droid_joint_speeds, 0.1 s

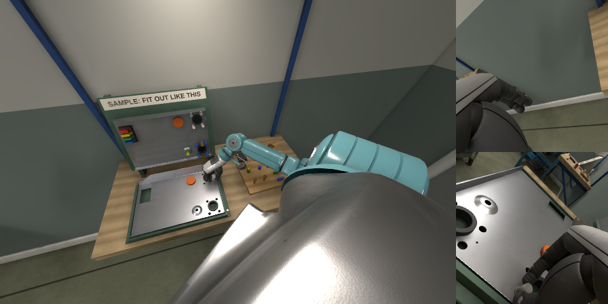R joints 2 40 -3 97 71 -67 -54, 392 -318 43, 2 3 -100, 57 82 4, 5, tips 15 32 124, 16 59 125, 7 45 62. L joints 11 65 -5 144 49 -88 49, 362 302 255, 0 0 -100, -100 0 0, 96, tips 15 12 123, 21 -106 124, 4 -106 125. Torso joints 435. Base. Head -50 46. Camera 84 -61 633, 45 -53 -72, -76 -65 0

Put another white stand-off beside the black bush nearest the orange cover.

[0.00, 0.05, 0.02, 0.11, 0.01, -0.05, 0.10, 0.89, 0.000, 0.000, 0.000, 0.000, 0.000, 0.000, 0.000, 0.000, 0.017, -0.01, 0.00, 0.01, 0.00, 0.00, 0.01, 0.00, 0.00, 0.000, 0.000, 0.000, 0.000, 0.000, 0.000, 0.000, 0.000, 0.000, 0.000, 0.000, 0.000, 0.00, 0.00, 0.00]
